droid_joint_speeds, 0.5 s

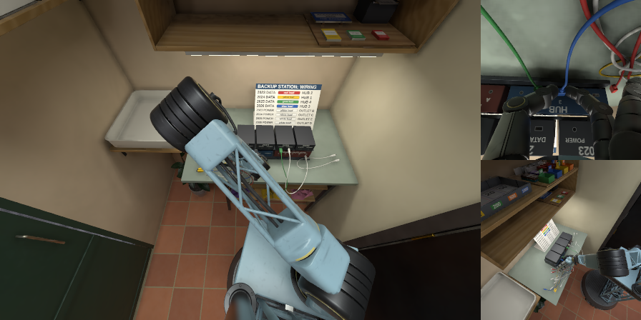R joints -70 55 -35 134 -3 -38 -45, 583 307 45, 65 18 -74, -25 97 1, 10, tips 0 -16 174, 30 121 160, 0 17 177, -30 126 155. Torso joints 597. Base. Camera 6 223 896, 53 16 -83, 28 -96 0

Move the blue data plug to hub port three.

[0.03, 0.00, 0.00, -0.04, -0.02, 0.02, 0.00, 1.00, 0.000, 0.000, 0.000, 0.000, 0.000, 0.000, 0.000, 0.000, 0.000, 0.000, 0.000, 0.000, 0.000, 0.000, 0.000, 0.000]
